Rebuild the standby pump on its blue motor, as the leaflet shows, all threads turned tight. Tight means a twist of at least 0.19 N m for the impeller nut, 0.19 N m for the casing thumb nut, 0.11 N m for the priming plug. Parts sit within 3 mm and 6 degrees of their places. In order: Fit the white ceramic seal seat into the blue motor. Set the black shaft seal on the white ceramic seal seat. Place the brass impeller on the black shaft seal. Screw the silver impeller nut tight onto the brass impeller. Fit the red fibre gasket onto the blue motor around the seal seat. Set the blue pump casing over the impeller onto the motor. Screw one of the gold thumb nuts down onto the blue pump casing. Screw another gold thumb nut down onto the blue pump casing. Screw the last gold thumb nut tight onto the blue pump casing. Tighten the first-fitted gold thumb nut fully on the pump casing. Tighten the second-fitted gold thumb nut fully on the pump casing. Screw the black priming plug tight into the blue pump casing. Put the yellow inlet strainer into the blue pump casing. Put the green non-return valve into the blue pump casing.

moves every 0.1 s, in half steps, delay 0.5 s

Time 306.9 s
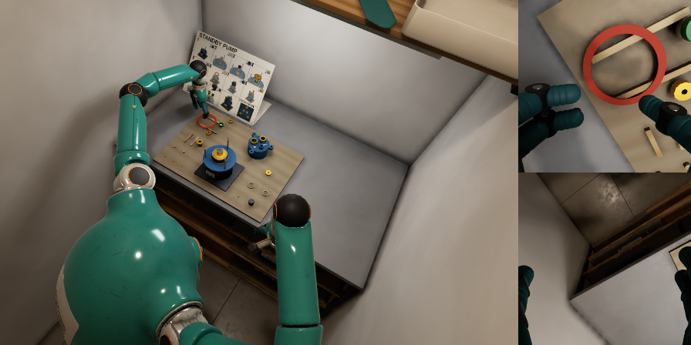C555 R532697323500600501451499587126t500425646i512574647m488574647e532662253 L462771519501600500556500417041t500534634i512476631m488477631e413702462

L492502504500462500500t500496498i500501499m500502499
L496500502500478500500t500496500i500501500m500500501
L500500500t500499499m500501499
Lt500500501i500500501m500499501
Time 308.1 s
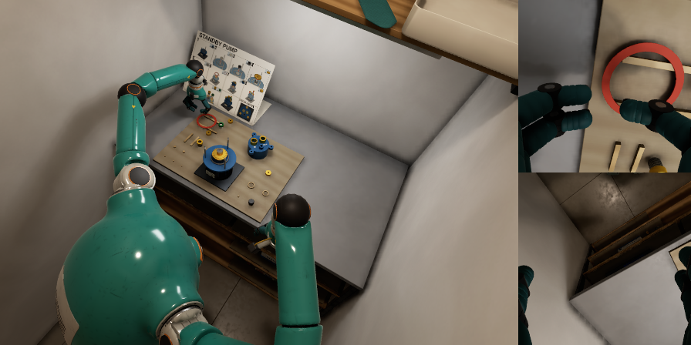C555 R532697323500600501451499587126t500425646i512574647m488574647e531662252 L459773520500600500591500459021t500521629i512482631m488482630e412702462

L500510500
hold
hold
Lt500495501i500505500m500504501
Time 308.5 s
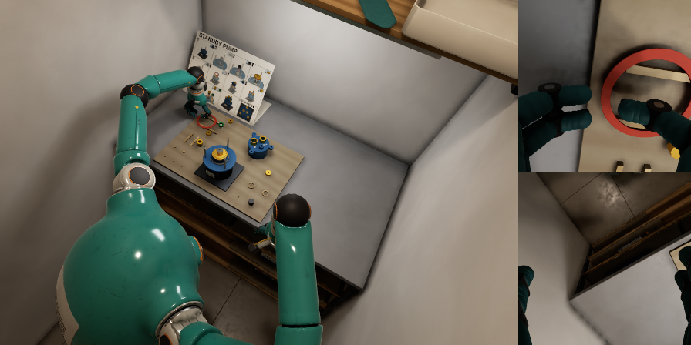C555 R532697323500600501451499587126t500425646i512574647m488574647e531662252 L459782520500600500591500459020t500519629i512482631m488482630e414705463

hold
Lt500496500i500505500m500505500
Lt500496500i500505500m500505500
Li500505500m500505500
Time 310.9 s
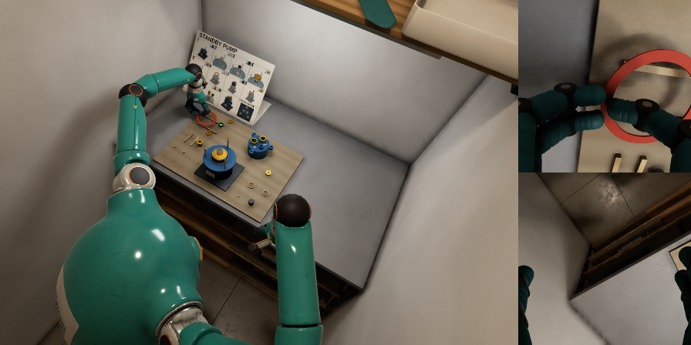C555 R532697323500600501451499587126t500425646i512574647m488574647e531662252 L458777520508600496591491459001t500511629i512493630m488493630e411703462

L496518499
L497522500
L500520500498500499500
L500518500
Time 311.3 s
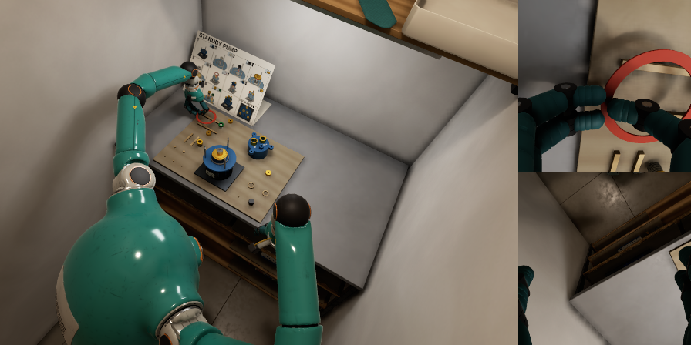C555 R532697323500600501451499587126t500425646i512574647m488574647e531662252 L458777521511599495590488459001t500511629i512493630m488493630e411703462

L500514500
hold
L500502500
hold
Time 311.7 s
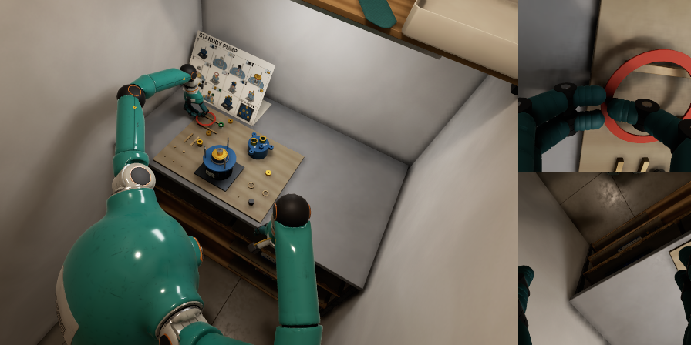C555 R532697323500600501451499587126t500425646i512574647m488574647e531662252 L458781520512599495590487459001t500511629i512493630m488493630e411704462

hold
Lt500499499i500501500m500501500
Lt500499500i500501500m500501500
Lt500502500i500498500m500498500
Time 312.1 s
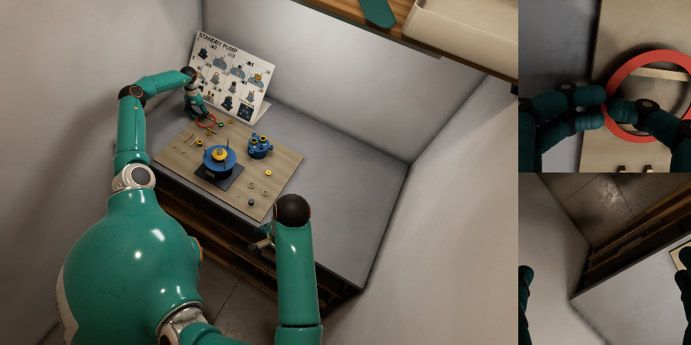C555 R532697323500600501451499587126t500425646i512574647m488574647e531662252 L458783520512599494590487459001t500511629i512493630m488493630e411705463

Lt500503500i500497500m500497500
Lt500505500i500495500m500495500
Lt500508500i500491500m500491500
Lt500507500i500491500m500491500
hold
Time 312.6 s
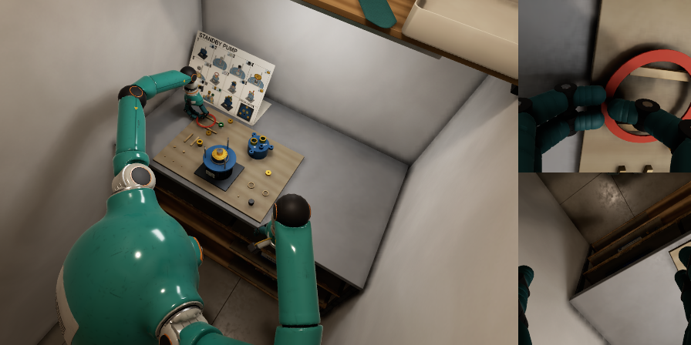C555 R532697323500600501451499587126t500425646i512574647m488574647e531662252 L458783520512599494590487459001t500511630i512493630m488493630e411705463

hold
hold
hold
hold
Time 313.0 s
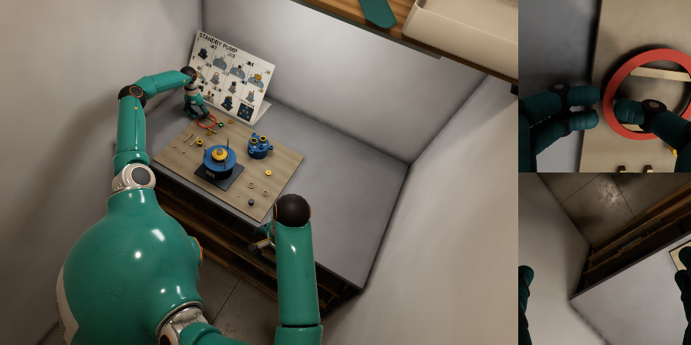C555 R532697323500600501451499587126t500425646i512574647m488574647e531662252 L458783520512599495590487459014t500517630i512486630m488486630e411705463

L500496500t500499500
L500486500
L500476500
L500470500
L500476500
L500488500
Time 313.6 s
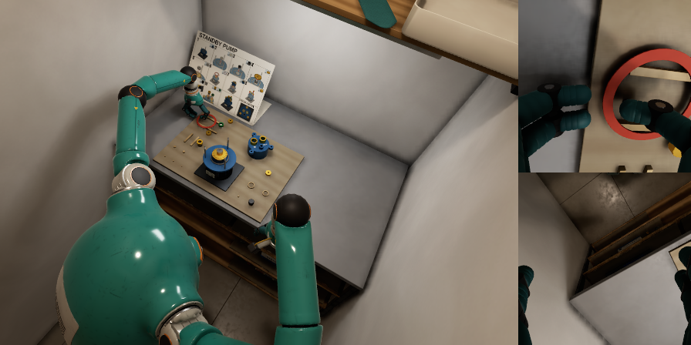C555 R532697323500600501451499587126t500425646i512574647m488574647e531662252 L458783520512599494590487459022t500521630i512481630m488481630e411705463

hold
L500500500
hold
Lt500502502i500497502m500498502
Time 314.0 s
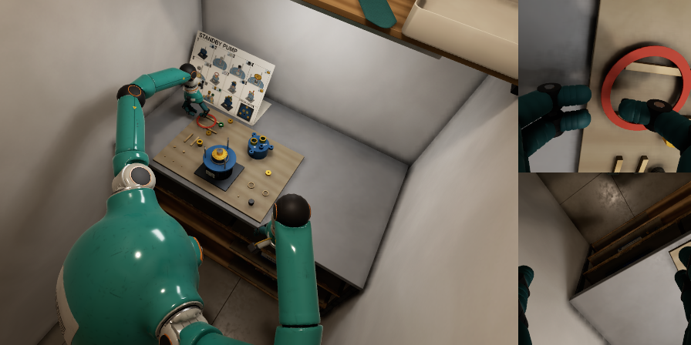C555 R532697323500600501451499587126t500425646i512574647m488574647e531662252 L458777520512599495590487459021t500520629i512481630m488481630e410703462

Lt500513511i500486511m500486511
Lt500531517i500466517m500466517
Lt500545514i500458514m500457514
Lt500540506i500463506m500463506
Lt500526499
Lt500513498i500486498m500487498
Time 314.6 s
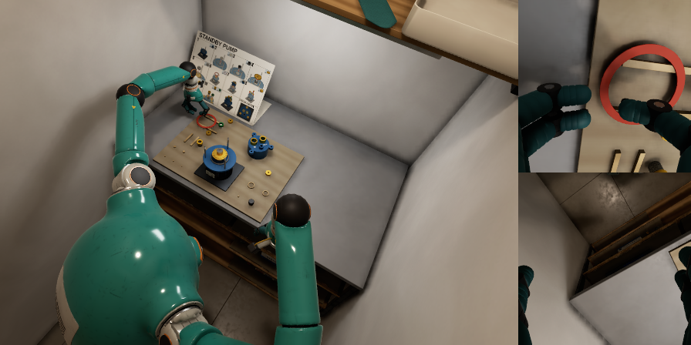C555 R532697323500600501451499587126t500425646i512574647m488574647e531662252 L458777520512599495590487459024t500521631i512480632m488480632e410703462

hold
hold
L511492496507546501500t500495500i500505500m500505500
L520484491514592501500t500488500i500512500m500512500
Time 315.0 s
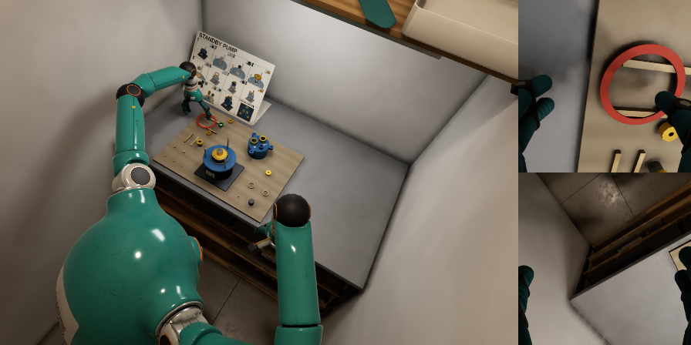C555 R532697323500600501451499587126t500425646i512574647m488574647e531662252 L458777520512599495590487459114t500567647i512436648m488436648e410703462

L526482487516610503500i500512500m500512500
L524482489515610504500t500493500i500502500m500499500
L524482489513612506500t500499500i500501500m500501500e516492503
L523482490511612506500t500502500i500503500m500503500
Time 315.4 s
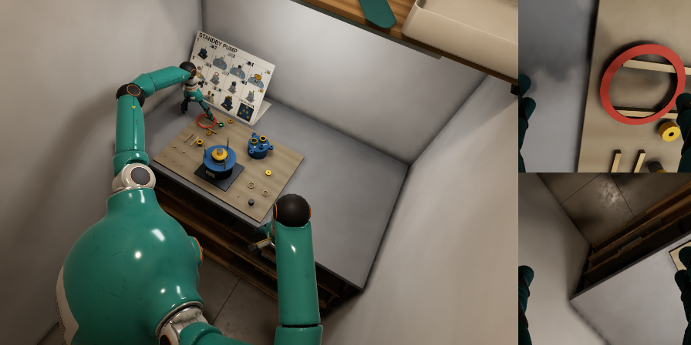C555 R532697323500600501451499587126t500425646i512574647m488574647e531662252 L458776520512599495589487456126t500575646i512426647m488427647e411703462

L524480489508614506500t500499499i500504499m500504499
L520484491507604508500t500497499m500503499
L512490494505566504500t500496500i500501500m500501500
L505496497t500498500
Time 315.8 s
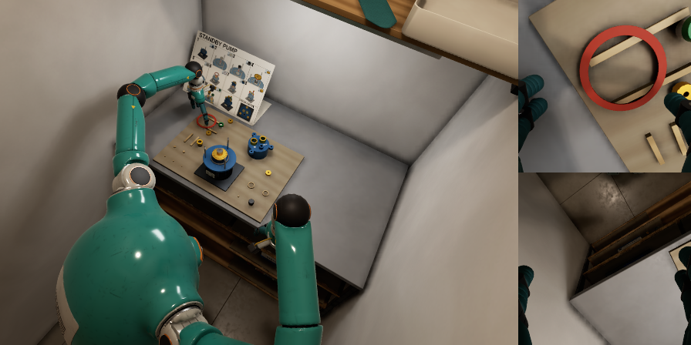C555 R532697323500600501451499587126t500425646i512574647m488574647e531662252 L463773518507600498539495408109t500564646i512438647m488438647e411703462

Li500502501m500502501
Li500500501m500500499
Li500499500m500499500
Lt500502500i500497500m500497500
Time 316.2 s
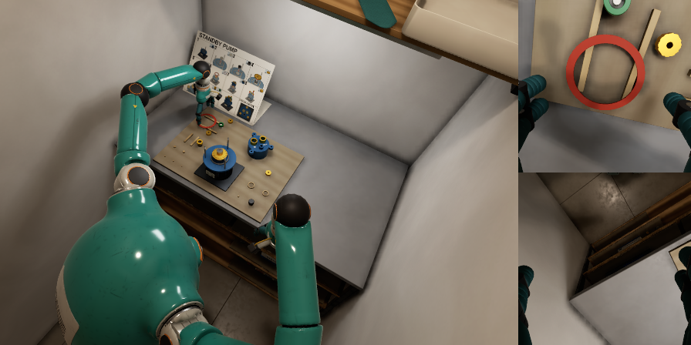C555 R532697323500600501451499587126t500425646i512574647m488574647e532662253 L468769516501600501454501411104t500562645i512440646m488440646e415702463

Lt500507501i500493500m500495501
Lt500511500i500489500m500489500
Lt500511500i500493501m500492501
Li500496500
Li500496500m500495500
Lt500502500i500496499
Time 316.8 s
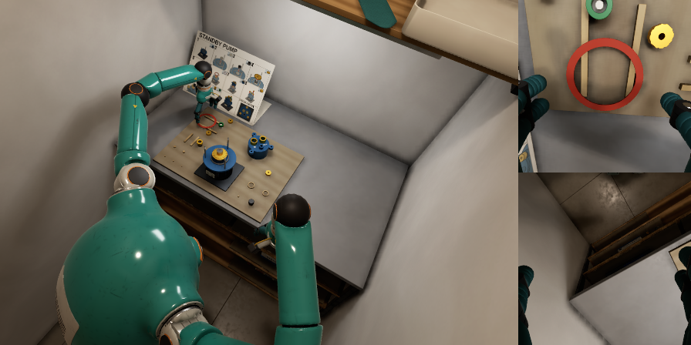C555 R532697323500600501451499587126t500425646i512574647m488574647e532662253 L468769516501600501450501413105t500562646i512439647m488439647e415702463

Lm500497499
L500500500500498500500t500496500i500503500m500504500
L496502502500482500500t500488500i500511500m500512500
L492502504499466502500i500511500
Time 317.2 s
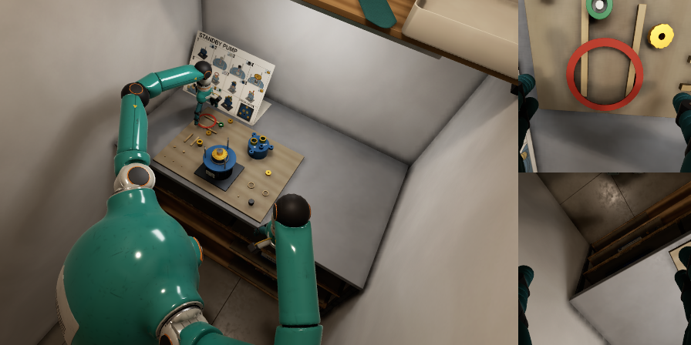C555 R532697323500600501451499587126t500425646i512574647m488574647e532662253 L468769516501600501450501413126t500574646i512429647m488429647e415702463

L491502505499456502500t500490499i500510499m500510499
L492504504500454500500t500493499i500510499m500510499
L492504504500456500500t500494500i500511500m500511500
L492502504498456499500t500495500i500512500m500512500
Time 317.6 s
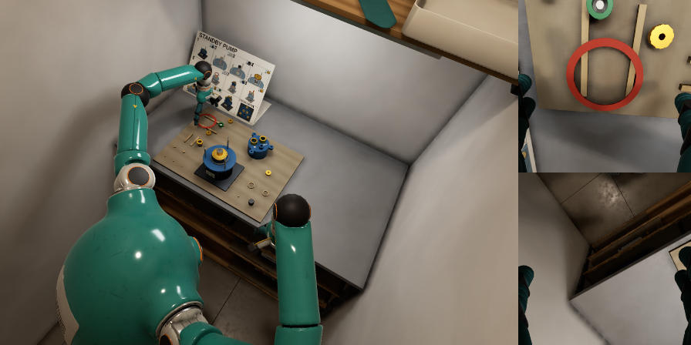C555 R532697323500600501451499587126t500425646i512574647m488574647e532662253 L468769516501600501455501411121t500570646i512431647m488431647e414702463

L492502504498456499500t500494500i500512499m500512499
L491502505500456500500t500493500i500512495m500511495
L491504505500456500500t500492500i500512489m500512489
L491504505500454500500t500491499i500513485m500513485
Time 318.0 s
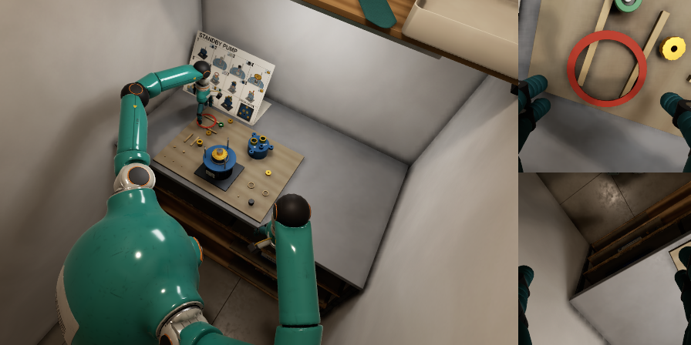C555 R532697323500600501451499587126t500425646i512574647m488574647e532662253 L466769517500600501486501401096t500559646i512445647m488445647e414702463

L492502504500454500500t500491496i500511489m500511489
L492502504500456500500t500491492i500510494m500510494
L490502502497456500500t500490489i500510498m500510498
L489502504497456500500t500488487i500511499m500511499
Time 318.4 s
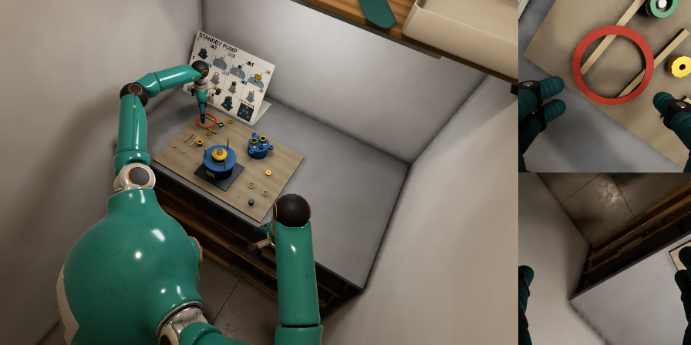C555 R532697323500600501451499587126t500425646i512574647m488574647e532662253 L464770518500600501519500402073t500551646i512461642m488460642e413702462

L492504504500456500500t500490491i500505500m500505500
L491504505500456500500t500492495i500505500m500505500
L491502505500456500500t500494499i500502500
L492502504500456500500t500495500
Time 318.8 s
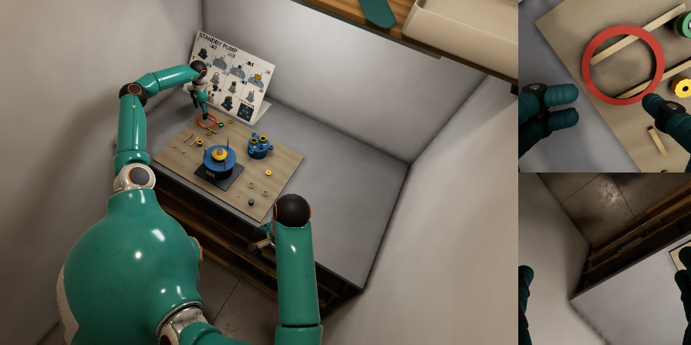C555 R532697323500600501451499587126t500425646i512574647m488574647e532662253 L462771519500600500551500414048t500539638i512474631m488474631e413702462

L492502504499456502500t500492500
L492502504499458502500e503496500
L496502502500474500500t500497500e501492498
Lt500500499i500502499m500502499
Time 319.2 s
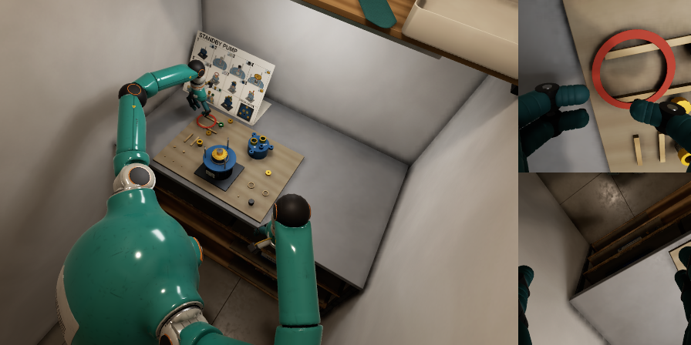C555 R532697323500600501451499587126t500425646i512574647m488574647e532662253 L460771520500600500576500435029t500528629i512481631m488481631e412702462

Lt500499500i500501500m500499500
Li500501500m500501500
L500504500i500499500m500499500
L500522500
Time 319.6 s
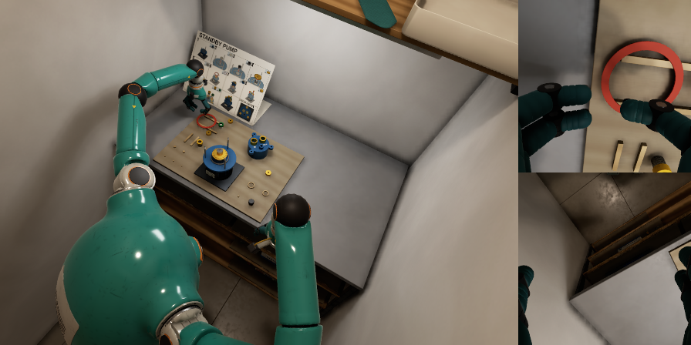C555 R532697323500600501451499587126t500425646i512574647m488574647e532662252 L459772520500600500591500459021t500521629i512482631m488482631e412702462

L500540500
L499544502
L497540500
L500532500
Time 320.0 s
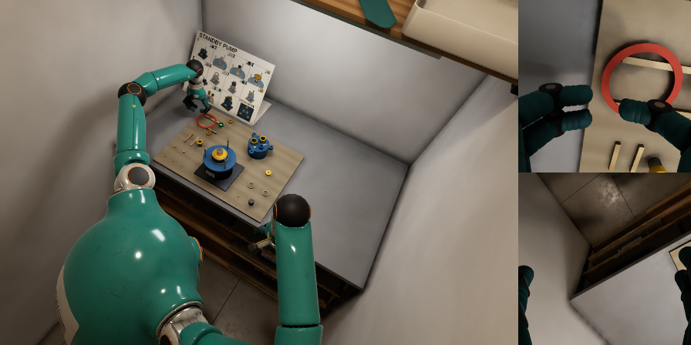C555 R532697323500600501451499587126t500425646i512574647m488574647e532662253 L459772520500600500591500459020t500520629i512482630m488483630e412701462

L500524500
L500512500
hold
hold
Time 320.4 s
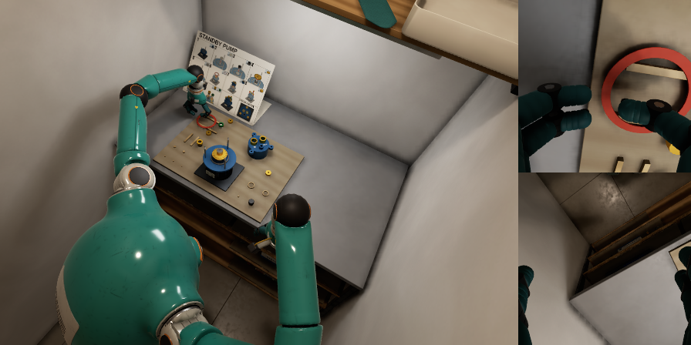C555 R532697323500600501451499587126t500425646i512574647m488574647e532662253 L458780520500600500591500459021t500520629i512482630m488482630e413704463

L500500500t500496500i500504500m500504500
Lt500495500m500505500
Li500504500
Lt500496500i500505500m500505500
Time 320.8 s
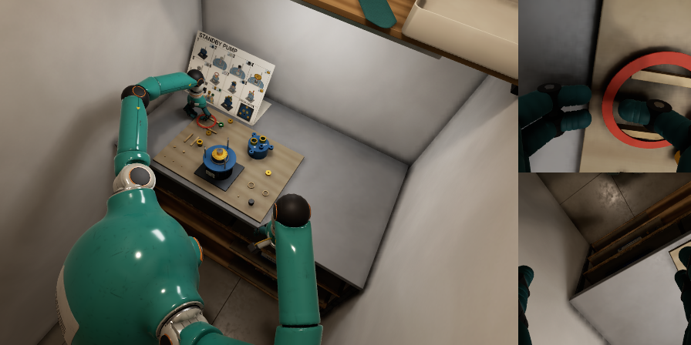C555 R532697323500600501451499587126t500425646i512574647m488574647e532662253 L458784520500600500591500459021t500520629i512482630m488482630e414705463

Lm500505500
Lt500497500i500504500m500505500
Lt500497500i500505500m500505500
Lt500496500m500505500
Lt500496500i500505500m500505500
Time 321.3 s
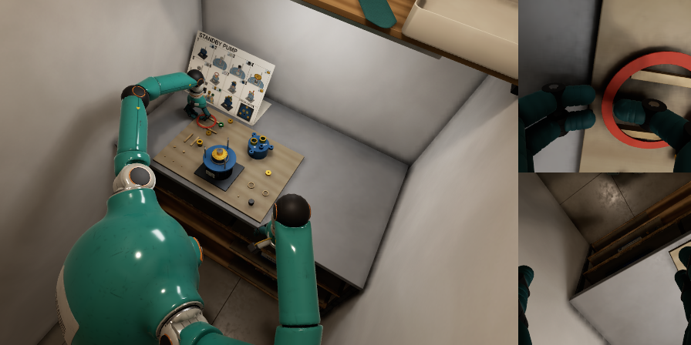C555 R532697323500600501451499587126t500425646i512574647m488574647e532662253 L458784520500600500591500459012t500515629i512485630m488486630e414705463

Lt500501500i500505500m500500499
Lt500499498i500500499m500502498
Lt500497497i500500499m500503497
L500498500t500497498m500502499
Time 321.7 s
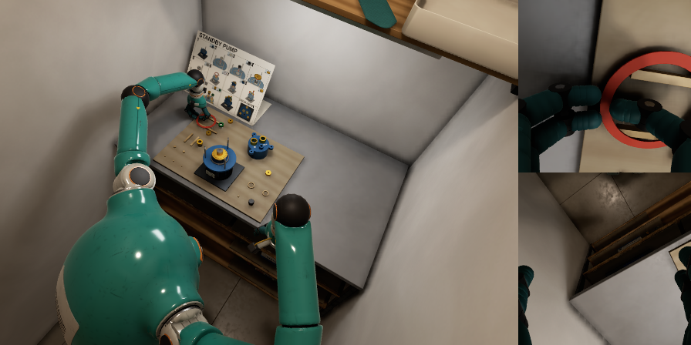C555 R532697323500600501451499587126t500425646i512574647m488574647e532662253 L458784520500600500591500459003t500512630i512491630m488492631e414705463

L500492500t500496498i500501500m500503499
L500484500
L500472500
L500466500m500505498
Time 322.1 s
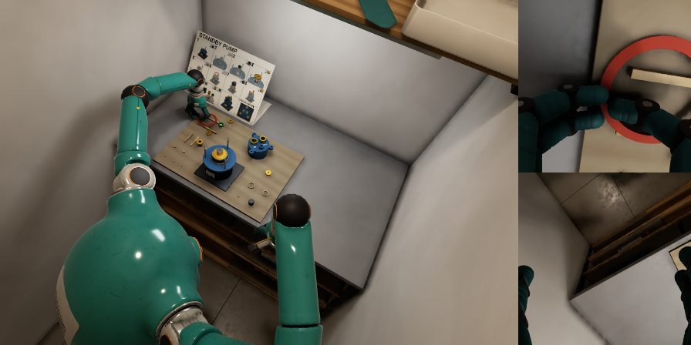C555 R532697323500600501451499587126t500425646i512574647m488574647e532662253 L458784520500600500591500459001t500511630i512494630m488493630e414705463

L500476500
hold
hold
L500500500
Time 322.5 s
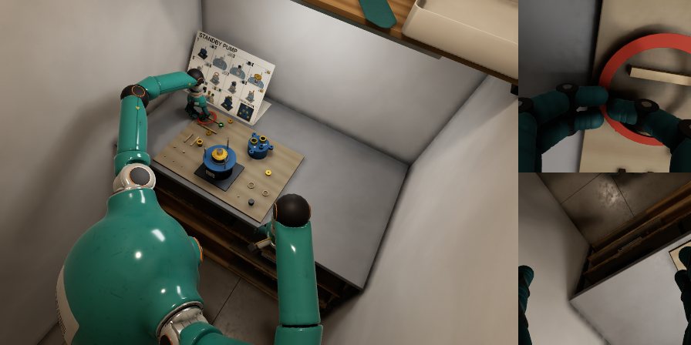C555 R532697323500600501451499587126t500425646i512574647m488574647e532662253 L458781520500600500591500459000t500510629i512495629m488492631e413704463

Lt500498499m500504497
Lt500499500m500501499
Lt500501500i500499500m500499500
Lt500502500i500497500m500498500
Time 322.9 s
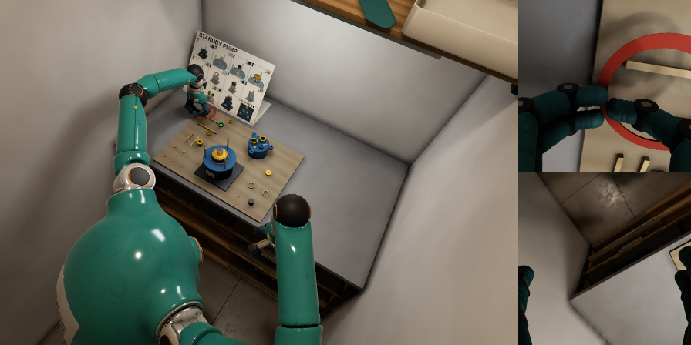C555 R532697323500600501451499587126t500425646i512574647m488574647e532662253 L458777520500600500591500459000t500510629i512495629m488492632e413703462

Lt500504500i500496500m500496500
Lt500505500i500495500m500495500
Lt500508500i500490501m500491500
Lt500506500m500492499
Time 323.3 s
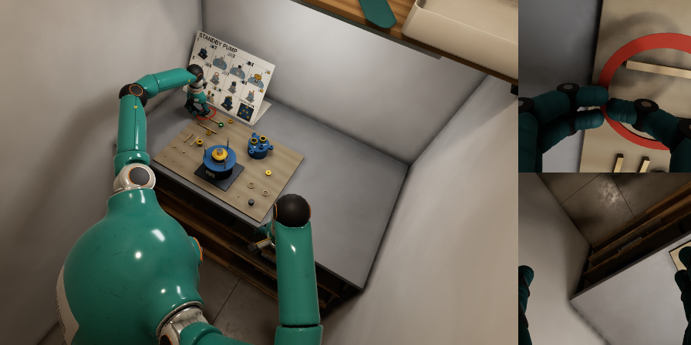C555 R532697323500600501451499587126t500425646i512574647m488574647e532662253 L458777520500600500591500459000t500510629i512495629m488492632e413703462

Li500493501m500495499
Lt500501500
hold
hold
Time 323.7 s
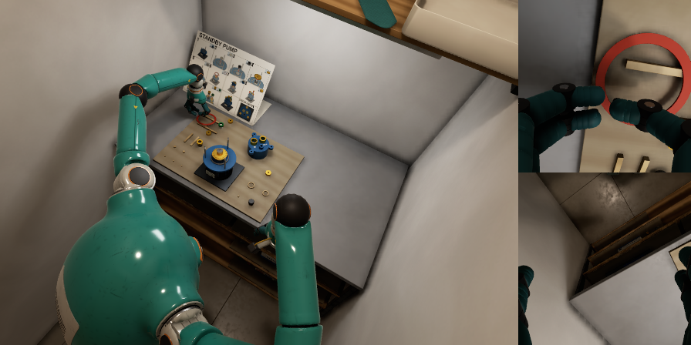C555 R532697323500600501451499587126t500425646i512574647m488574647e532662253 L458777520500600500591500459008t500514629i512491629m488488632e413703462

L500496500
L500480500
L500466500
L500474500
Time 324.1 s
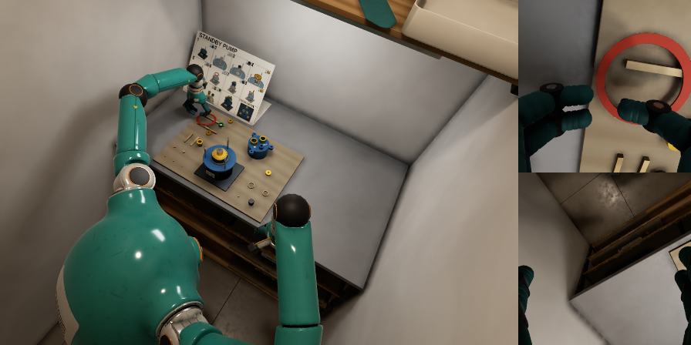C555 R532697323500600501451499587126t500425646i512574647m488574647e532662253 L458777520500600500591500459020t500519629i512482630m488482631e413703462

hold
L500500500
hold
L500504500
L498522509
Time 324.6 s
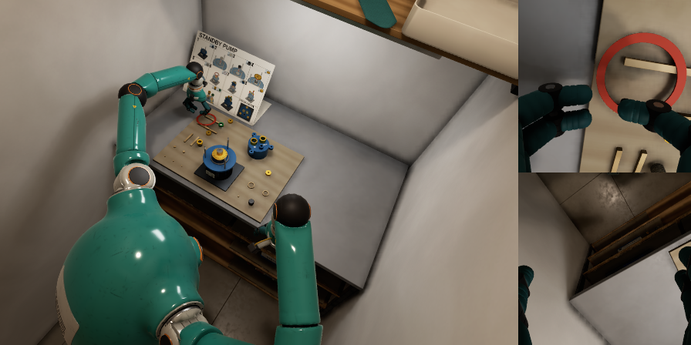C555 R532697323500600501451499587126t500425646i512574647m488574647e532662253 L458772520500600500591500459020t500519629i512482631m488482631e412702462

L497540516
L499546514
L500544510
L499534504
L500526500
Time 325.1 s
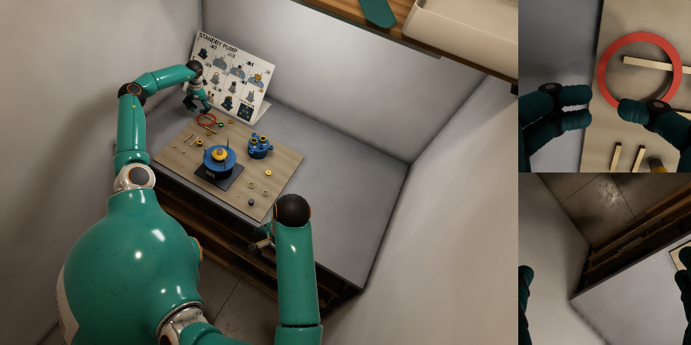C555 R532697323500600501451499587126t500425646i512574647m488574647e532662253 L458773521500600500591500459020t500519629i512482631m488482631e413703462

L500514500
hold
hold
Lt500495500i500504500m500504500
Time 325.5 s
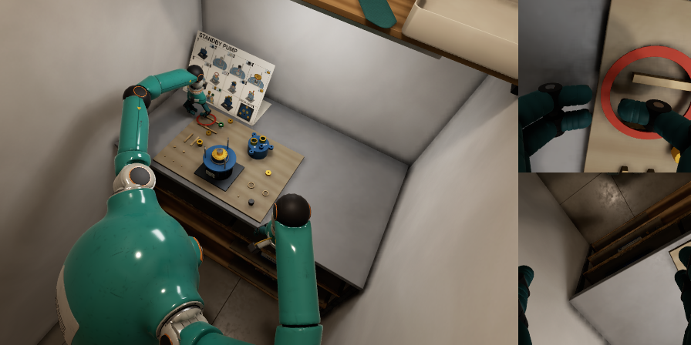C555 R532697323500600501451499587126t500425646i512574647m488574647e532662253 L458782523500600500591500459020t500519629i512482631m488482631e416706464

Lt500494500i500505500m500505500
Li500505500m500505500
Lt500496500i500505500m500505500
Lt500497500i500505500m500505500
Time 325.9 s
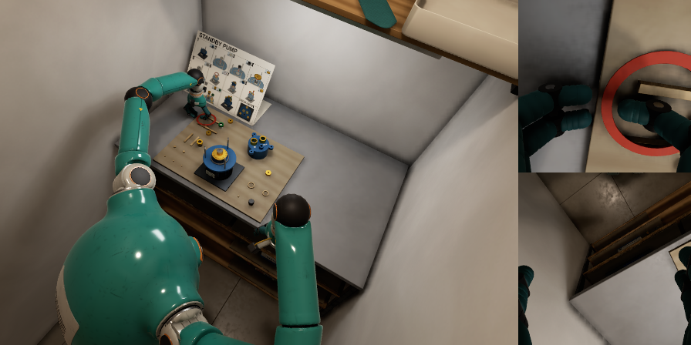C555 R532697323500600501451499587126t500425646i512574647m488574647e532662253 L458785523500600500591500459020t500519629i512482631m488482631e416707464

Lt500497500i500505500m500505500
Lt500497500i500505500m500505500
Lt500496500i500505500m500505500
Lt500500499i500501499m500501499
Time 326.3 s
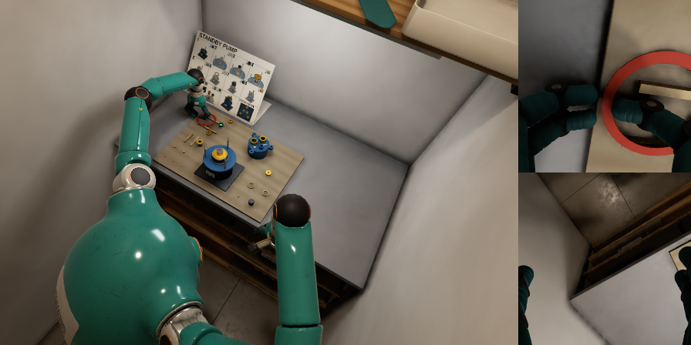C555 R532697323500600501451499587126t500425646i512574647m488574647e532662253 L458785523500600500591500459009t500513629i512487631m488487631e416707464

Lt500498498i500502498m500502498
L500500500i500502497
L501492498t500496498i500503498m500503498
L501484498
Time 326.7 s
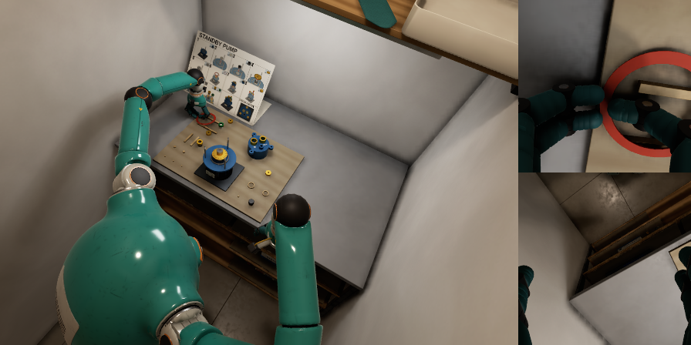C555 R532697323500600501451499587126t500425646i512574647m488574647e532662253 L458785523500600500591500459002t500511630i512492631m488492631e416707464

L500472500t500497499
L500466500
L500476500
hold
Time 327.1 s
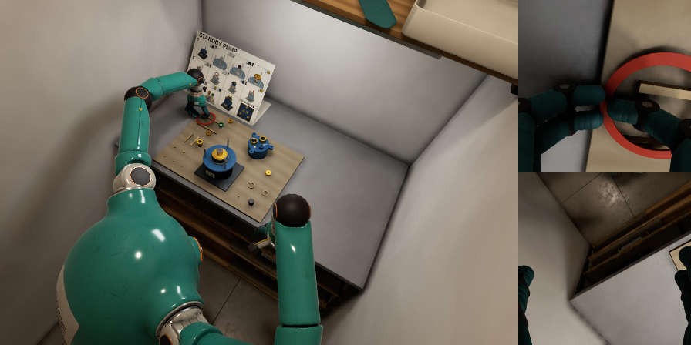C555 R532697323500600501451499587126t500425646i512574647m488574647e532662253 L458784523500600500591500459002t500511629i512492630m488492631e416707464

hold
hold
L502492488503500505500
L502486478507500511500
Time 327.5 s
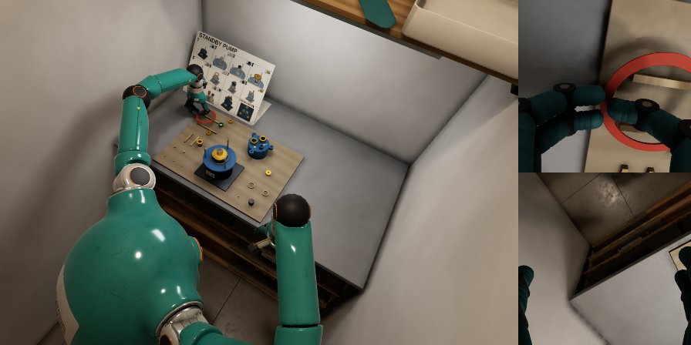C555 R532697323500600501451499587126t500425646i512574647m488574647e532662253 L458778523500600500591500459001t500511630i512492630m488492631e415705463

L501488483505498509500
hold
hold
hold
L500510503
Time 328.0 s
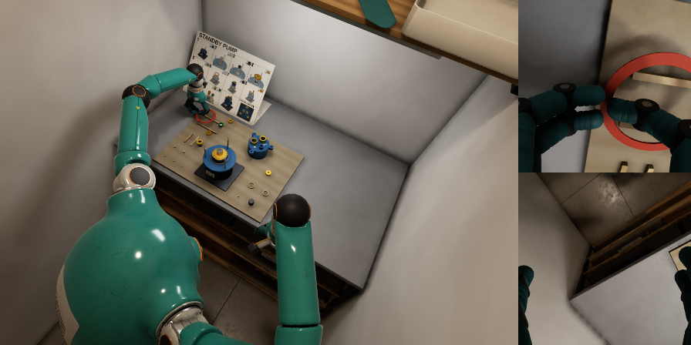C555 R532697323500600501451499587126t500425646i512574647m488574647e532662253 L458777522498600502591503459001t500511630i512492630m488492631e413703463

L503518505
L503522505
L502520501
L500518500
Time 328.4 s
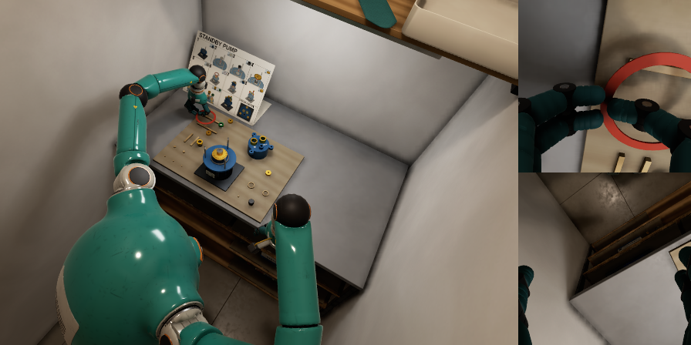C555 R532697323500600501451499587126t500425646i512574647m488574647e532662253 L458776520495600503591506459001t500511630i512492630m488492631e413703463

L500514500
L500508500
hold
hold
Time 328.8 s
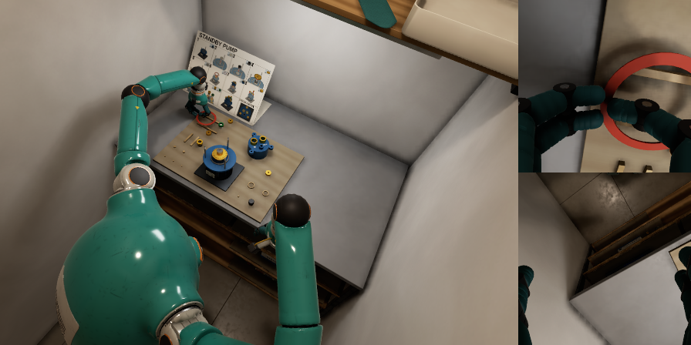C555 R532697323500600501451499587126t500425646i512574647m488574647e532662253 L458780521494600503591506460001t500511630i512492630m488492631e415705463

L500500500i500502499m500502499
Lt500499500i500501500m500501500
Lt500501500i500499500m500499500
Lt500503500i500498500m500498500
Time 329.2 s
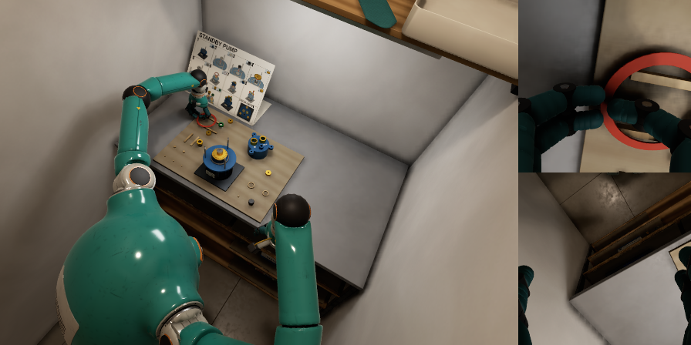C555 R532697323500600501451499587126t500425646i512574647m488574647e532662253 L458782521495600503591506459001t500511630i512492630m488492631e415705463

Lt500504500i500496500m500496500
Lt500505500i500495500m500495500
Lt500507500i500491500m500491500
Li500492500
hold
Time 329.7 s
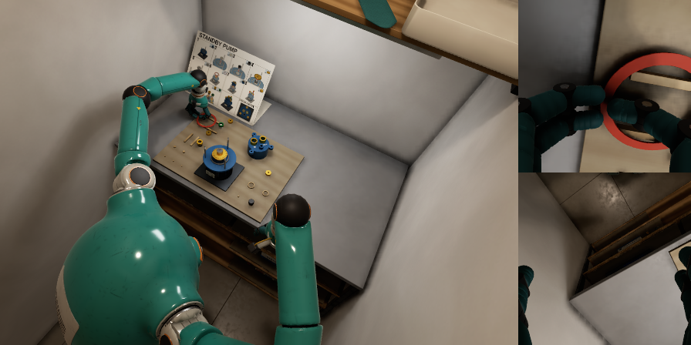C555 R532697323500600501451499587126t500425646i512574647m488574647e532662253 L458782521495600503591506459002t500511630i512492631m488492631e415705463

hold
hold
hold
L500498500
